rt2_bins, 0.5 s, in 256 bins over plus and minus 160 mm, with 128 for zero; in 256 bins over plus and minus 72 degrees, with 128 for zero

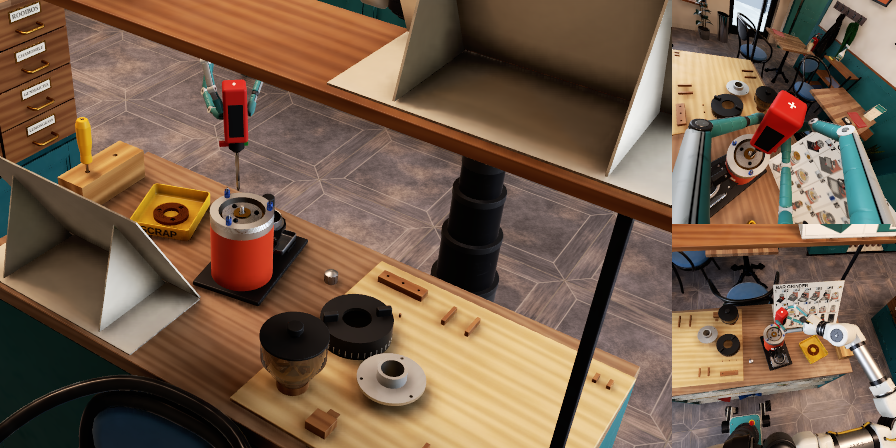R 542 -290 1198, 61 60 -52, 69 -72 -2, 32, tips 0 -38 198, 11 10 196, -10 10 195. Base. Camera 1653 625 1991, -70 -42 -58, -55 83 6

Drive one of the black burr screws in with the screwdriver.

0 129 124 123 128 128 128 214 128 128 127 129 128 128 127 129 128 128 128 128
